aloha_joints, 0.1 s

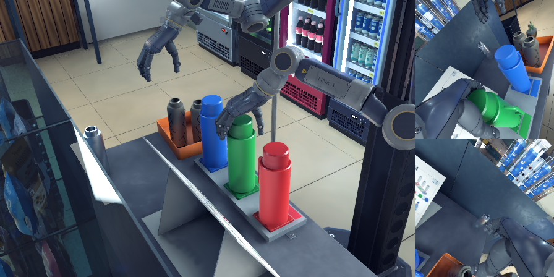R joints 58 53 -60 90 42 -77 11, 566 -325 303, 0 0 -100, 100 2 0, 79, tips 15 0 124, 21 94 125, 4 93 125, -12 94 122, -28 94 107. L joints 20 40 -75 96 20 -73 31, 462 -40 215, 0 1 -100, -85 52 1, 86, tips 15 4 124, 21 -97 125, 4 -97 125, -13 -97 122, -27 -97 106. Torso joints 797. Base. Camera 955 801 844, -35 -75 -55, -89 45 -6
[0.343, 0.690, -1.302, 1.681, 0.357, -1.272, 0.544, 0.89, 0.015, 0.004, 0.124, 0.021, -0.097, 0.125, 0.004, -0.097, 0.125, -0.013, -0.097, 0.122, -0.027, -0.097, 0.106, 1.006, 0.924, -1.042, 1.567, 0.728, -1.344, 0.187, 0.82, 0.015, 0.000, 0.124, 0.021, 0.094, 0.125, 0.004, 0.093, 0.125, -0.012, 0.094, 0.122, -0.028, 0.094, 0.107, 0.797, 0.000, 0.000, 0.000]

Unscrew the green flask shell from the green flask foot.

[0.432, 0.797, -1.336, 1.599, 0.785, -1.117, -0.004, 0.89, 0.015, 0.004, 0.124, 0.021, -0.097, 0.125, 0.004, -0.098, 0.125, -0.013, -0.098, 0.122, -0.027, -0.098, 0.106, 1.005, 0.925, -1.042, 1.566, 0.728, -1.345, 0.187, 0.82, 0.015, 0.000, 0.124, 0.022, 0.094, 0.125, 0.004, 0.093, 0.125, -0.012, 0.094, 0.122, -0.028, 0.095, 0.108, 0.797, 0.000, 0.000, 0.000]
